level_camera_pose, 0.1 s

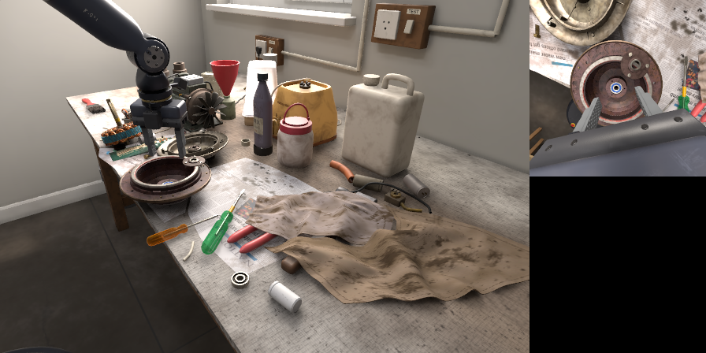R -231 345 732, 1 100 7, 99 0 -16, 63. Base. Camera 461, 0 49 87, 100 0 0
R442586433501600507599500484063 B500500500

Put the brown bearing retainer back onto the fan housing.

R449585437500600500598500521063
